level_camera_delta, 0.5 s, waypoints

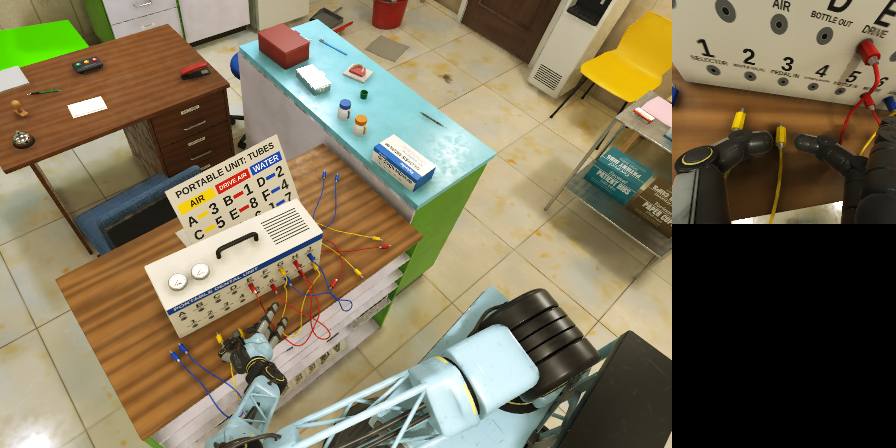R -162 1276 507, -34 60 73, 83 -17 53, 25, tips 0 -25 158, 30 123 159, 0 23 160, -30 125 157. Base. Camera 1303, 8 80 59, 100 -9 0

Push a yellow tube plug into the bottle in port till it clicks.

R499521503500500500496t500503500i500502498m500497500r500501500 B500500500
